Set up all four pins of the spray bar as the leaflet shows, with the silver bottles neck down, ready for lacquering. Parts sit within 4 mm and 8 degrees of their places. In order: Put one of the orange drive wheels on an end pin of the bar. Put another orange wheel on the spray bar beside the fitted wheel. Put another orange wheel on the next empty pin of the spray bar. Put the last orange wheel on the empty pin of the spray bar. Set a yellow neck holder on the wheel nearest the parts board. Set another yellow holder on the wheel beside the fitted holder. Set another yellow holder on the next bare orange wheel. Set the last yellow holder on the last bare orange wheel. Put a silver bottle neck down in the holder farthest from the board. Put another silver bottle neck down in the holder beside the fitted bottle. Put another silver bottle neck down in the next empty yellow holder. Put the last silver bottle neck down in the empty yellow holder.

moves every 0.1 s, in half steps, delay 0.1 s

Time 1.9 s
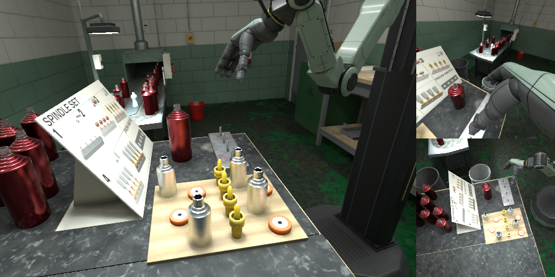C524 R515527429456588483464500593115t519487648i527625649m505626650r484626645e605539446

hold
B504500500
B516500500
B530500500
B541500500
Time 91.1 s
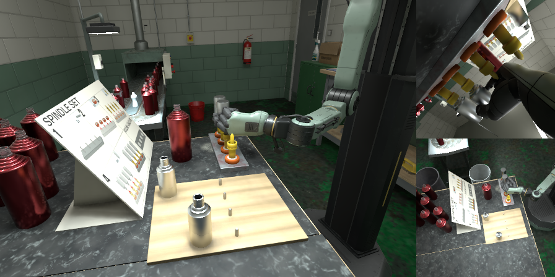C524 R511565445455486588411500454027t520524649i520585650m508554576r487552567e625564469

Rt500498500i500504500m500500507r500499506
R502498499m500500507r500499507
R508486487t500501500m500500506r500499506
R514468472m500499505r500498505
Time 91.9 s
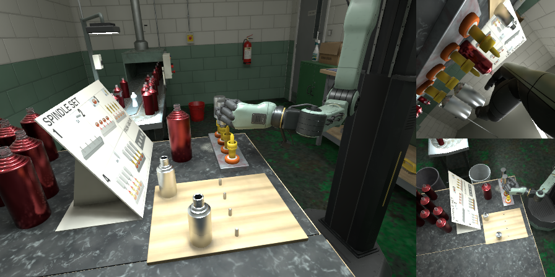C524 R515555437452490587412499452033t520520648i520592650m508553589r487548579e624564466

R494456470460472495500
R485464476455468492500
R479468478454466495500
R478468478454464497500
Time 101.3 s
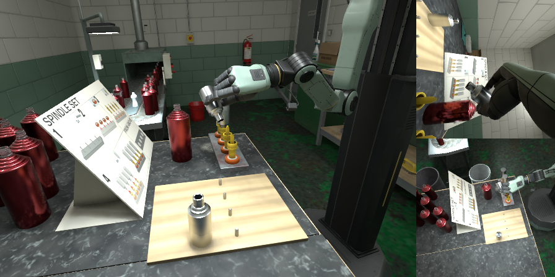C524 R503545416421549538442464427021t519528648i520584650m508554576r487551567e623564468

R522514520546536505500
R519514519546536505500
R517516517544538506500
R515518518545538508500
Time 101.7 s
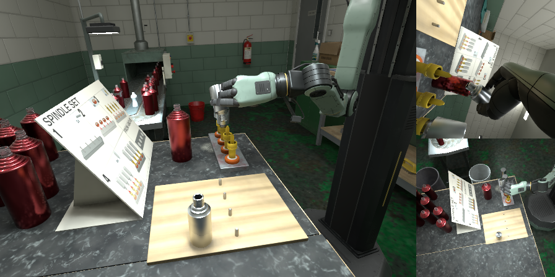C524 R509547422435527571425485436021t519528648i520584650m508554576r487551567e621563463

R514518516545534508500
R511516513541530507500
R508518512532524506500
R505526509520516504500
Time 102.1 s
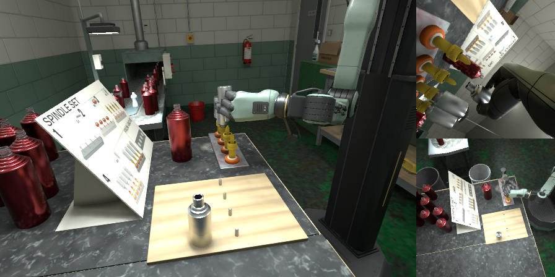C524 R513549427455496589411498455021t519528648i520584650m508554576r487551567e617562456

R502528506509508501500
R501516502
R500504500500500500500
hold
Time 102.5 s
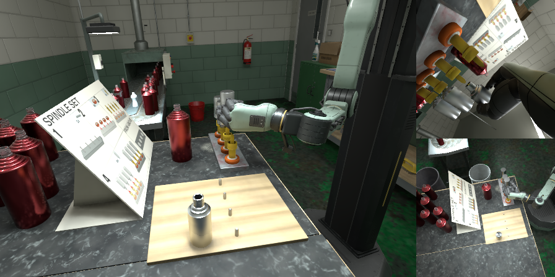C524 R514554428462486592408500462021t519528648i520584650m508554576r487551567e616561455

hold
R500512500
R500524500
R500534500
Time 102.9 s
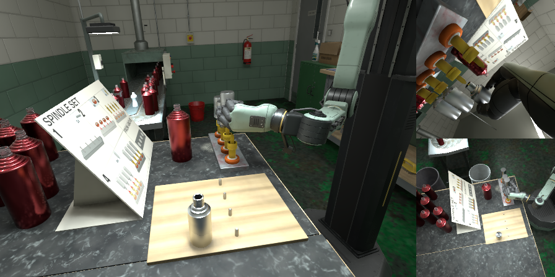C524 R514555428462486592408500462021t519528648i520584650m508554576r487551567e616561455

R500540500t503521495i503481495
R500542500t501507499i501493499
R500536500t500499500i500501500
R500520500
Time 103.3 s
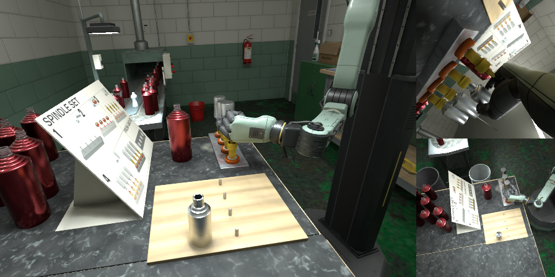C524 R514563428462486592408500462022t520528648i521584650m508554576r487551567e616561455

hold
Rt500499500i500500499
Rt500497500i500502500
Rt500493500i500506500m500499504r500499503
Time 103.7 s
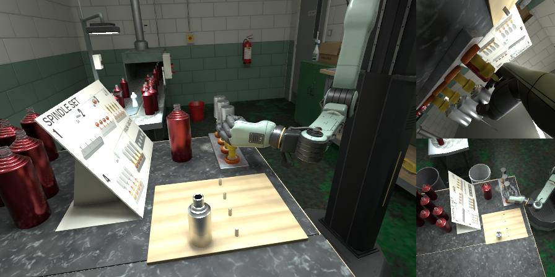C524 R514566428462486592408500462025t520526649i520586650m508554576r487551567e616561454

Ri499506501m500499508r500498507
Rt499497500i499503500m500498509r500497508
R501500497m500500507r500498507
R510496475t500501500m500500505r500499505
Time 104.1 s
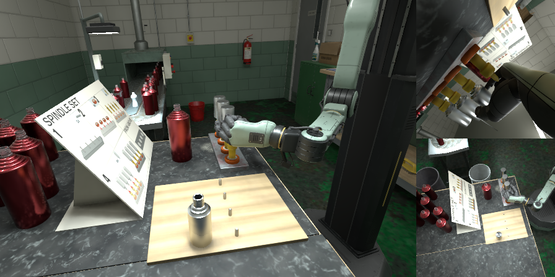C524 R514566428462486592408500462033t520520649i519592650m508552584r487549574e616561454

R520492448t500499500i500502500
R524488424493496498500t500497500i500504500m500500502r500500502
R525484413483490495500
R514482425474484492500
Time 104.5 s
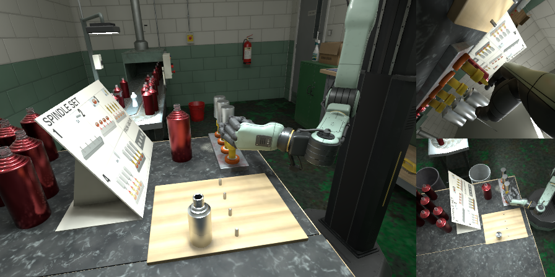C524 R517564418461488591408499460034t519519649i519593650m508552589r487548579e614559449

R498482446465476491500m500500501
R486484460458470489500
R482486468454468489500
R479486469452466489500
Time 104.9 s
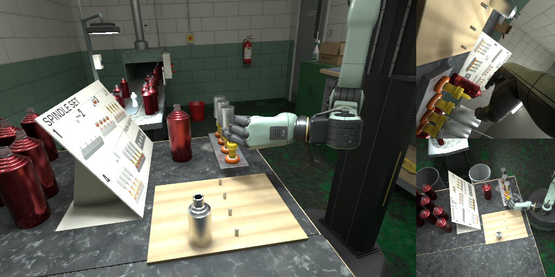C524 R517562403446514583416494446037t519517649i519595650m508552590r487548579e616559447

R478486467454464491500
R478486467454462491500
R478488467452462491500
R476490468451464494500
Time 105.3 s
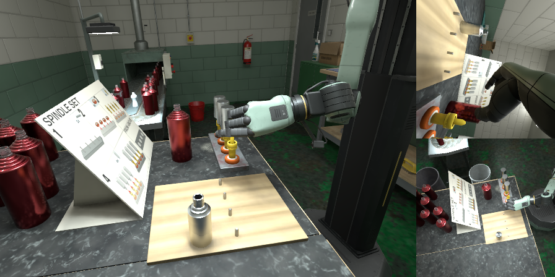C524 R512560394430544555432479430037t519517649i519595650m508552590r487548579e618561455

R476492468451466494500
R475496466451468492500
R475498466449470493500
R478500467446474491500
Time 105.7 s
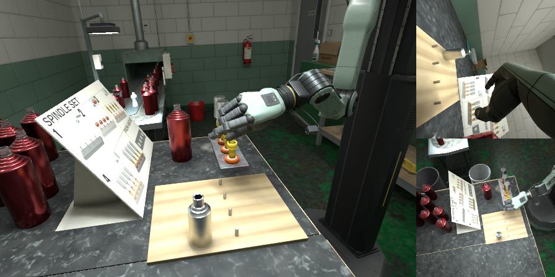C524 R507559385424563516448456427037t519517649i519595650m508552590r487548579e619563461

R481502469444476490500
R481504471444480490500
R482508472445484488500
R484508472445488488500
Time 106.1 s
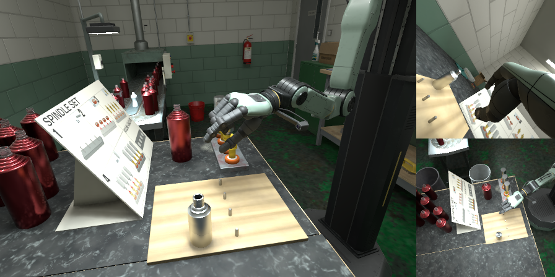C524 R503559375429566475456431442037t519517649i519595650m508552590r487548579e618563464

R486510473447490487500
R490510478450494486500
R491510480457498485500
R495508479462498488500
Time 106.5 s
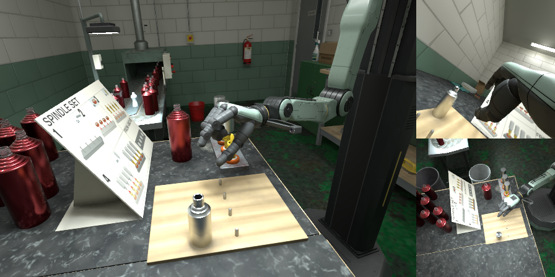C524 R500560368439557445451418470037t519517649i519595650m508552590r487548579e616562464

R498508484469498490500
R498508488478500491500
R497506491480502492500
R499506492480502492500
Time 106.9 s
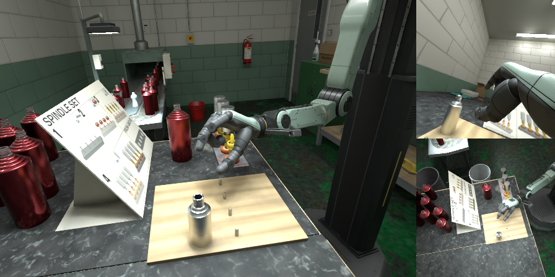C524 R500562364444547432443418489037t519517649i519595650m508552590r487548579e614562462

R499506490480502492500
R499508485475504490500
R500510481467506484500
R499516479461510480500
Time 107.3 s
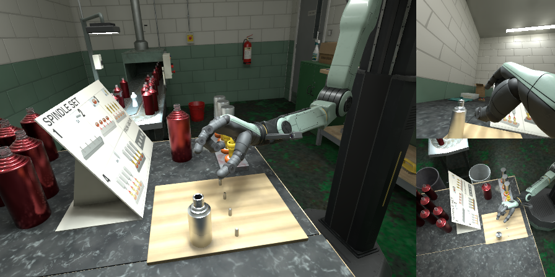C524 R500563361446539425438422504037t519517649i519595650m508552590r487548579e613561460

R502518476455514475500
R503520473454516472500
R507522472455518469500
R509522471457522468500
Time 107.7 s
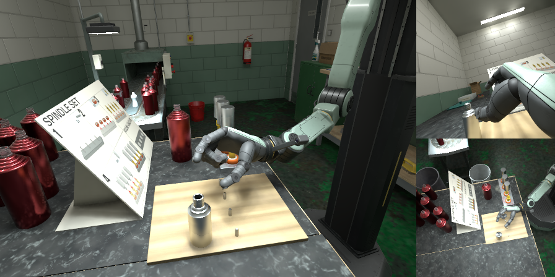C524 R500566356444523420427441534037t519517649i519595650m508552590r487548579e611560454

R510522473458524466500
R510520475463524466500
R510516482474520473500
R508510487485514480500
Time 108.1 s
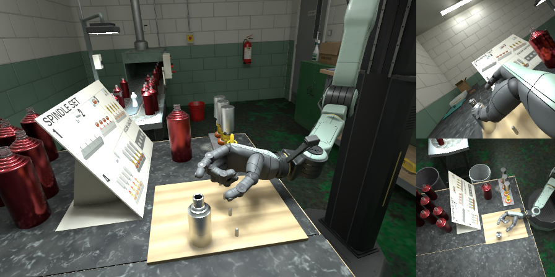C524 R502570350435513425424476561037t519517649i519595650m508552590r487548579e610557444

R504506494493508487500
R502502499499502496500
hold
R498498501
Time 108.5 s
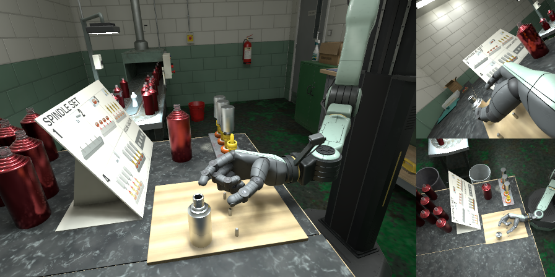C524 R503572349432514428427488567037t519517649i519595650m508552590r487548579e610556441

hold
hold
R493506492
R483516481
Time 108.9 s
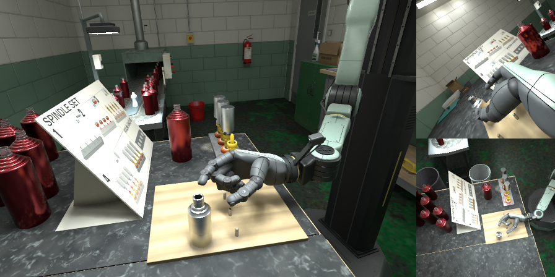C524 R503572349432514428427488567037t519517649i519595650m508552590r487548579e610556441

R476520474
R477522476
R479520478t500504500i500496500
R481518481t500505500i500495500
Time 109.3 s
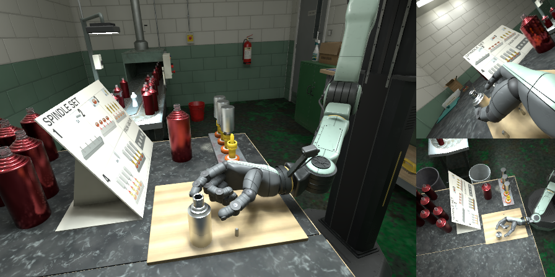C524 R498576343432514428427488567037t519517649i519595650m508552590r487548579e605551434

R484514484t500505500i500495500
R487512486t500504500i500496500
R490508491t500504500i500496500
R497504497i500496500
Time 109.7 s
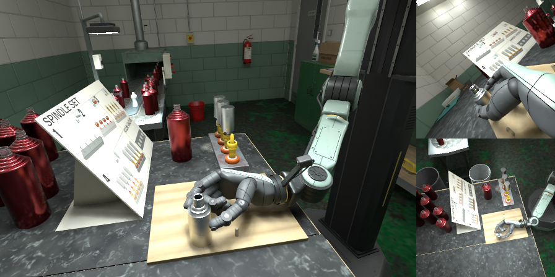C524 R494579340432514428427488567029t519523649i519589650m508552590r487548579e600546427

Rt500504500i500496500
Rt500504500i500496500
R500500500t501500500i500496500
Rt501505499i501494499m500500499
Rt501516497i502484497m500500497r500501497
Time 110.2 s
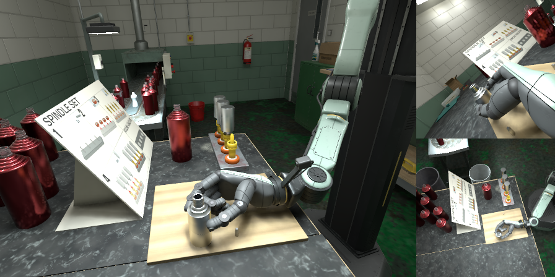C524 R494580340432514428427488567025t519525649i520585650m508552590r487548579e599545426

R498480501501498502500t502527493i504476493m500499496r500500496
R496452501504496505500t502528493i504475493m500500496
R487436507511492513500t503529492i504473492m500500496r500500497
R479436512521486524500m500500496r500500497
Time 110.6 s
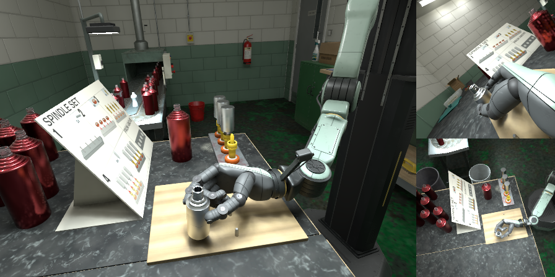C524 R493573339433514427426484565021t518528648i520584650m508552585r487548576e600547429

R473442514531480534500t504528492m500500496r500500497
R472446516538478537500m500500496r500501497
R476448521542482536500m500500496r500501497
R479450524544484535500
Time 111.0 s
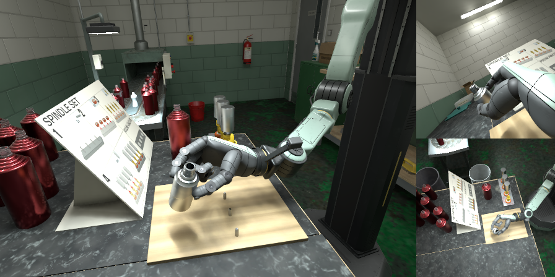C524 R488560342440518422426451546021t518528648i520584650m508552580r487549572e599551437

R483452525545486537500m500501497r500501497
R488458525546490535500
R491462524547494532500
R496466525546496528500m500501499r500502499
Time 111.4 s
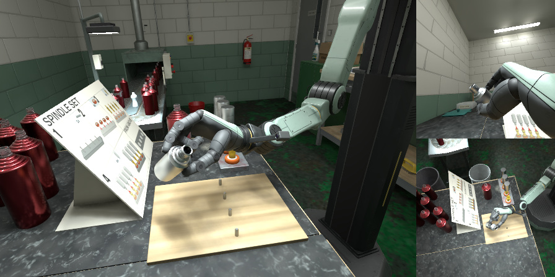C524 R484551348440530425441421516021t519528648i520584650m508553577r487550568e598553445

R500472523543498525500
R503474522540500524500
R505478521538502523500
R507482519534502518500
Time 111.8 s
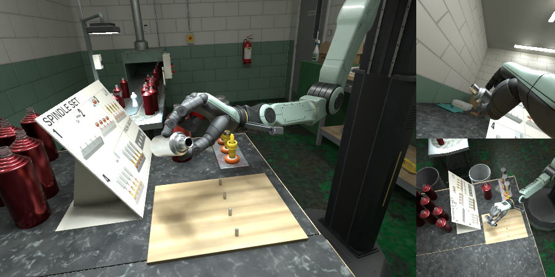C524 R484546354434541437457410487022t519528648i520584650m508554576r487552568e599555450

R505486515526504514500
R505490513521504512500
R507490513520504510500
R507490513522506509500
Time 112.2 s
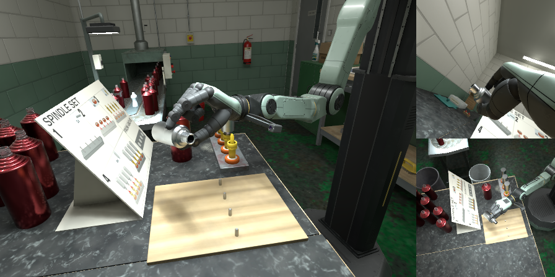C524 R484544358428545447467411469022t519528648i520584650m508554576r487552568e600557452

R511490519532508514500
R515488531546512518500
R520490540553518519500
R523492543553520519500
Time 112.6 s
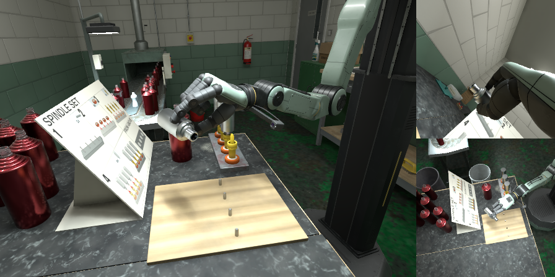C524 R486542364419548467474420447022t519528648i520584650m508554576r487552568e603558454

R528498543553522518500
R530502544552524516500
R532506548553526513500
R535510551553528511500
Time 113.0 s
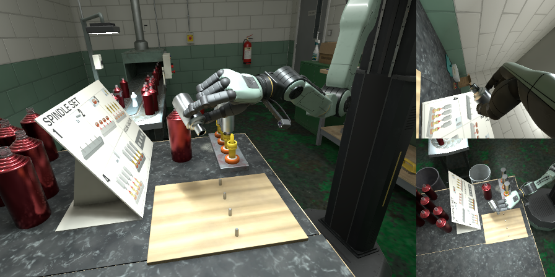C524 R492541376410543502471443423022t519528648i520584650m508554576r487552568e610560456

R540516554552530509500
R541520556551532507500
R543522555549534508500
R545526556551534507500
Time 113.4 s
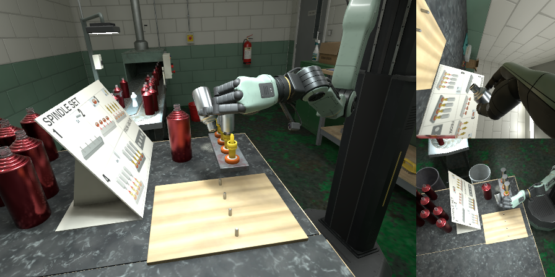C524 R501544390412528537456473415022t519528648i520584650m508554576r487552568e616562458

R546530558551532507500
R546534558551532507500
R543534555548532509500
R538534548543528508500
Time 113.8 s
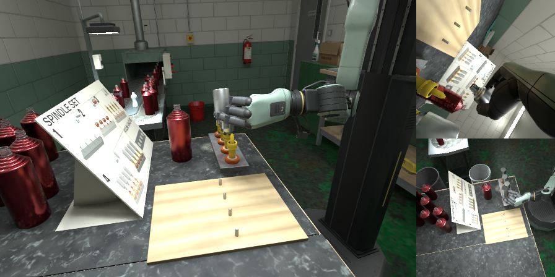C524 R511549404423503564436500423022t519528648i520584650m508554576r487552568e621563460

R528536532531520504500
R517538517518512502500
R505528509
R501512502502502499500
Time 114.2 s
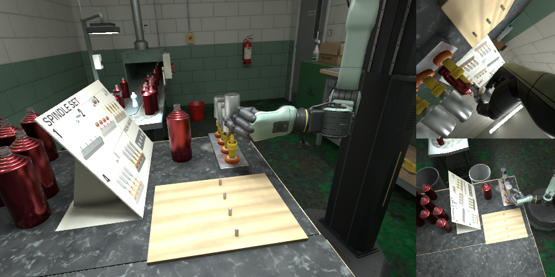C524 R517556411432486572427512433022t519528648i520584650m508554576r487552568e623563462

hold
hold
R500508500
R499516498
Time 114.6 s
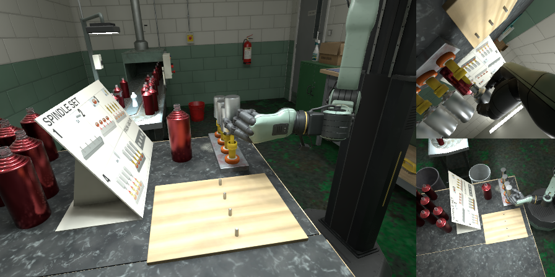C524 R517557411432486572426512433022t519528648i520584650m508554576r487552568e623563462

R499522498
R500526500
R500530500
R500534500t502521495i503480495
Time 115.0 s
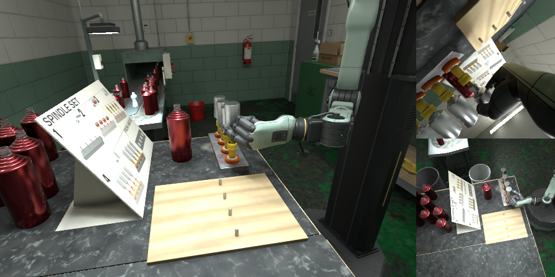C524 R517562411432486572426512433022t519528648i520584650m508554576r487552568e623563462

R500532500t501507499i501493499
R500528500t500499500i500501500
R500516500
hold
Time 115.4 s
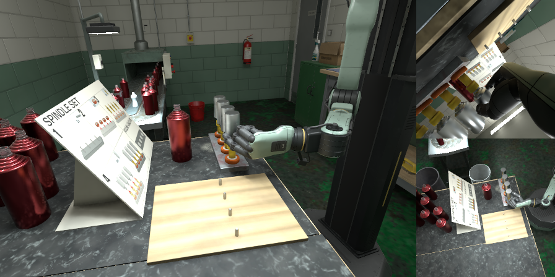C524 R517569411432486572426512433024t520526649i520586650m508554576r487552568e623563462

Rt500499500i500500499
Rt500497500i500502500
Rt500494500i500506500m500499504r500499503
Rm500499507r500499506
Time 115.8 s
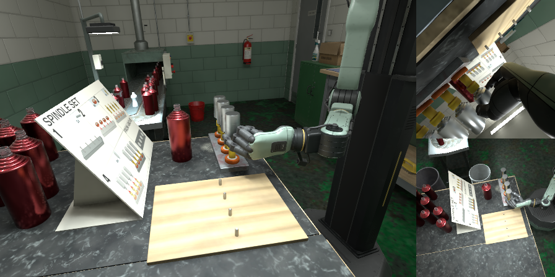C524 R517569411432486572427512433027t520524649i520587650m508554576r487552568e623563462

Rt500497500i500503500m500500507r500499506
R504500499i500501500m500500507r500499506
R514498487t500496500i500504500m500500507r500498505
R527496469t500493500i500507500r500498505
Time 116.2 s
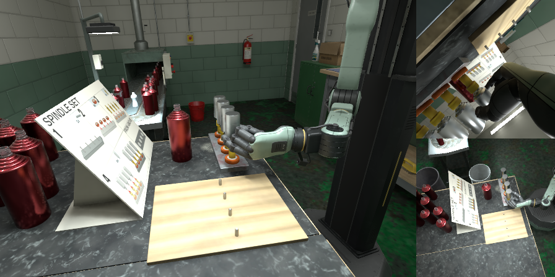C524 R518569411432486572426512433033t519520649i520592650m508553585r487550575e623563462

R539492455t500490500i500510500
R547490447t500489500i500511500
R543486453t500489500i500511500
R534480465t500489500i500511500
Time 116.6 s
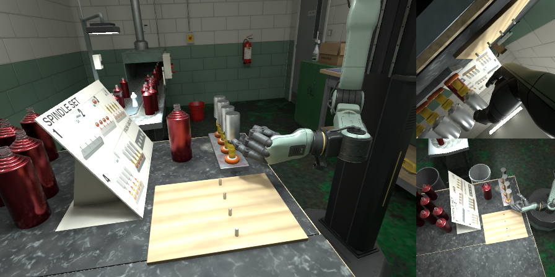C524 R527567401432486572427512433051t519508649i519604650m508553589r487548579e623563458

R520474478t500489500i500510500m500500501
R507472491t500489500i500509500
R501482497t500489499i500510499
R500494500t500491499i500509499
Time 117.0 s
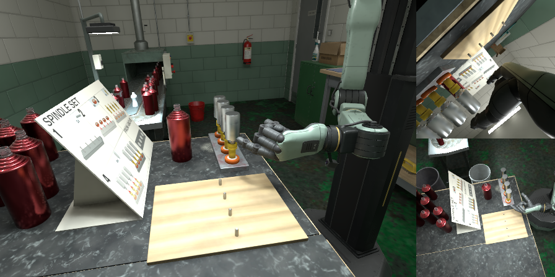C524 R530561397432486572427512433072t519494649i519618650m508553590r487548579e624562455

hold
hold
hold
hold
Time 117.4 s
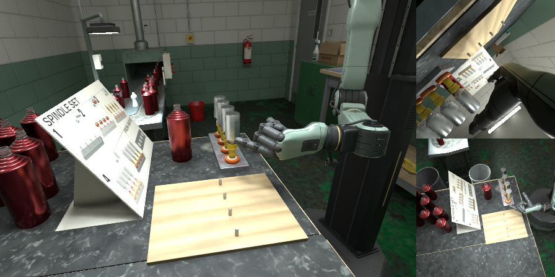C524 R531561397432486572427512433082t519487647i519624649m508553590r487548579e623562455

hold
hold
hold
hold
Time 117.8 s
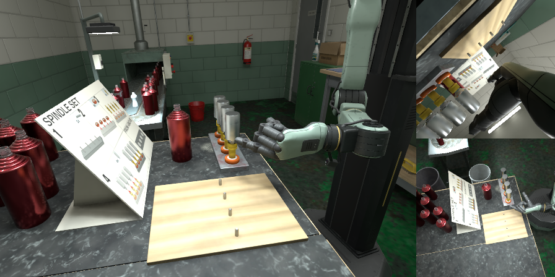C524 R530561397432486572427512433082t519487647i519624649m508553590r487548579e623562455

hold
hold
hold
hold
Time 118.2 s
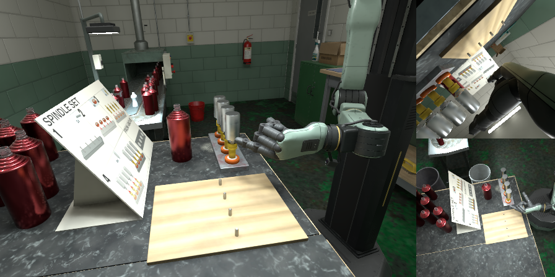C524 R530561397432486572427512433082t519487647i519624649m508553590r487548579e623562455

done
